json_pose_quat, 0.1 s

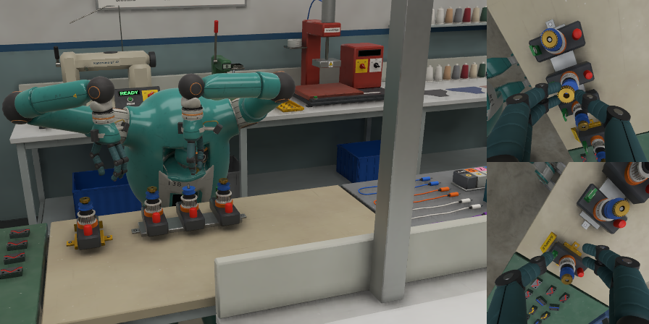R 420 -272 180, 0 0 -100, 77 64 0, 44, tips 0 -31 145, 12 30 146, -12 30 147. L 455 -36 178, 0 -1 -100, 92 -39 1, 18, tips 0 18 145, 12 -18 146, -12 -18 146. Base. Camera 1867 -319 688, -90 28 -33, 30 96 -1
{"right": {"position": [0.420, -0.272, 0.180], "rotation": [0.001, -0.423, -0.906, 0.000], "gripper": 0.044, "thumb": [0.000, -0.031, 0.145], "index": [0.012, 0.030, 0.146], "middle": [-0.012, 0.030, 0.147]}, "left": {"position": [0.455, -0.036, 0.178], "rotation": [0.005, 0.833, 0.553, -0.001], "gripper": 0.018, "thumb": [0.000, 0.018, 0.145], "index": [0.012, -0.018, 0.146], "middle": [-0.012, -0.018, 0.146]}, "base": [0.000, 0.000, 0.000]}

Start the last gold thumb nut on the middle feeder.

{"left": {"position": [0.455, -0.052, 0.165], "rotation": [0.005, 0.790, 0.614, -0.001], "gripper": 0.004, "thumb": [0.000, 0.004, 0.140], "index": [0.012, -0.008, 0.142], "middle": [-0.012, -0.007, 0.142]}}
